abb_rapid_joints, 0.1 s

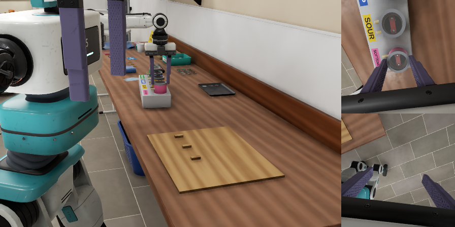R joints -10 127 38 95 -49 107 -152, 357 -362 392, 0 0 -100, 0 -100 0, 128. L joints 89 122 -87 104 91 -91 -87, 185 627 112, 1 0 -100, 93 36 0, 56. Torso joints 362. Base. Camera 575 -839 531, -21 91 -35, 97 23 1
T_ROB_R: MoveAbsJ [-9.6,127.3,37.7,95.5,-49.0,106.7,-152.3], vmax, fine, tool0;
T_ROB_R: g_MoveTo 128.0;
T_ROB_L: MoveAbsJ [89.1,121.6,-87.5,103.6,91.1,-91.3,-86.9], vmax, fine, tool0;
T_ROB_L: g_MoveTo 56.4;
Set_torso [361.9];
Set_base [0.0,0.0,0.0];

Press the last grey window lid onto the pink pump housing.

T_ROB_L: MoveAbsJ [89.1,121.5,-87.5,103.2,91.3,-91.4,-87.1], vmax, fine, tool0;
T_ROB_L: g_MoveTo 71.3;
Set_base [-0.3,0.0,0.0];
